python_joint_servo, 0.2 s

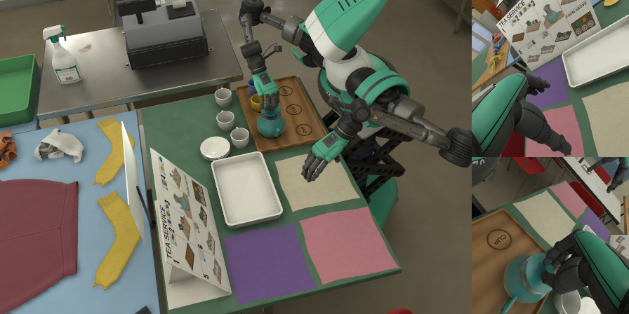R joints 125 64 -93 132 123 -61 -27, 355 -72 143, -2 1 -100, -3 100 1, 9, tips 15 33 124, 21 57 126, 4 58 125, -12 52 122, -28 54 109. L joints 98 103 -49 136 94 -81 35, 400 332 213, 0 1 -100, -100 0 0, 96, tips 15 12 123, 21 -106 124, 4 -106 125, -13 -107 122, -28 -104 102. Torso joints 145. Base. Camera 968 1095 1282, -24 -64 -73, -90 43 -7
right.servo_j([2.175, 1.111, -1.630, 2.300, 2.145, -1.067, -0.469])
right.gripper.move(0.009)
right.move_thumb(0.015, 0.033, 0.124)
right.move_index(0.021, 0.057, 0.126)
right.move_middle(0.004, 0.058, 0.125)
right.move_ring(-0.012, 0.052, 0.122)
right.move_little(-0.028, 0.054, 0.109)
left.servo_j([1.704, 1.800, -0.859, 2.367, 1.642, -1.422, 0.618])
left.gripper.move(0.096)
left.move_thumb(0.015, 0.012, 0.123)
left.move_index(0.021, -0.106, 0.124)
left.move_middle(0.004, -0.106, 0.125)
left.move_ring(-0.013, -0.107, 0.122)
left.move_little(-0.028, -0.104, 0.102)
torso.move(0.145)
base.move(0.000, 0.000, 0.000)

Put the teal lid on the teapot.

right.servo_j([2.166, 1.112, -1.635, 2.303, 2.134, -1.060, -0.471])
right.gripper.move(0.000)
right.move_thumb(0.015, 0.043, 0.121)
right.move_index(0.020, 0.050, 0.123)
right.move_middle(0.004, 0.054, 0.124)
right.move_ring(-0.012, 0.053, 0.122)
